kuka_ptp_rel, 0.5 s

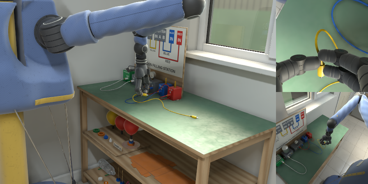R joints 111 38 -115 135 -71 0 144, 556 -158 71, 6 -1 -100, 77 63 4, 0, tips 0 -14 159, 15 2 159, -15 13 161. Torso joints 579. Base. Camera -302 -1514 571, 50 82 -29, 86 -51 4

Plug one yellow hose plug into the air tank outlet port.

PTP_REL {A1 -1.79, A2 -14.15, A3 3.92, A4 -2.58, A5 1.91, A6 -0.26, A7 -3.89}
SET_thumb({thumb_x 0.0, thumb_y -6.2, thumb_z 4.7})
SET_index({index_x 0.0, index_y 4.2, index_z 3.2})
SET_middle({middle_x 0.0, middle_y 4.8, middle_z 3.3})
